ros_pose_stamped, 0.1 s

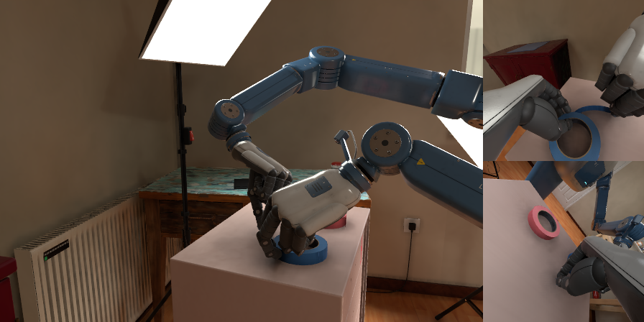R 714 -425 877, 25 20 -95, -59 81 1, 0, tips 21 58 176, 25 73 178, 9 64 89, -14 61 79, -31 59 72. L 763 -300 877, 0 -43 -90, -98 16 -8, 11, tips 23 -49 176, 33 -82 178, 9 -80 177, -14 -61 79, -31 -59 72. Camera 1172 228 1177, -51 -84 -19, -86 52 -1
right_pose: {position: {x: 0.7136, y: -0.4253, z: 0.8770}, orientation: {x: -0.303, y: 0.940, z: 0.056, w: 0.149}}
right_gripper: {position: 0.0000}
right_thumb: {thumb_x: 0.0211, thumb_y: 0.0581, thumb_z: 0.1763}
right_index: {index_x: 0.0247, index_y: 0.0725, index_z: 0.1783}
right_middle: {middle_x: 0.0089, middle_y: 0.0640, middle_z: 0.0892}
right_ring: {ring_x: -0.0143, ring_y: 0.0611, ring_z: 0.0793}
right_little: {little_x: -0.0312, little_y: 0.0592, little_z: 0.0720}
left_pose: {position: {x: 0.7634, y: -0.2999, z: 0.8774}, orientation: {x: 0.627, y: -0.747, z: 0.169, w: 0.141}}
left_gripper: {position: 0.0105}
left_thumb: {thumb_x: 0.0225, thumb_y: -0.0493, thumb_z: 0.1757}
left_index: {index_x: 0.0332, index_y: -0.0820, index_z: 0.1776}
left_middle: {middle_x: 0.0088, middle_y: -0.0802, middle_z: 0.1772}
left_ring: {ring_x: -0.0140, ring_y: -0.0611, ring_z: 0.0792}
left_little: {little_x: -0.0310, little_y: -0.0593, little_z: 0.0722}

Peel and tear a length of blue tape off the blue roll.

right_pose: {position: {x: 0.7367, y: -0.4347, z: 0.8752}, orientation: {x: -0.325, y: 0.932, z: 0.052, w: 0.151}}
right_thumb: {thumb_x: 0.0259, thumb_y: 0.0909, thumb_z: 0.1623}
right_index: {index_x: 0.0293, index_y: 0.0404, index_z: 0.1633}
right_middle: {middle_x: 0.0090, middle_y: 0.0634, middle_z: 0.0888}
right_ring: {ring_x: -0.0145, ring_y: 0.0615, ring_z: 0.0787}
right_little: {little_x: -0.0304, little_y: 0.0588, little_z: 0.0720}
left_pose: {position: {x: 0.7635, y: -0.2999, z: 0.8770}, orientation: {x: 0.627, y: -0.748, z: 0.168, w: 0.142}}
left_gripper: {position: 0.0000}
left_thumb: {thumb_x: 0.0232, thumb_y: -0.0774, thumb_z: 0.1647}
left_index: {index_x: 0.0307, index_y: -0.0681, index_z: 0.1725}
left_middle: {middle_x: 0.0080, middle_y: -0.0679, middle_z: 0.1713}
left_ring: {ring_x: -0.0142, ring_y: -0.0615, ring_z: 0.0788}
left_little: {little_x: -0.0304, little_y: -0.0593, little_z: 0.0723}
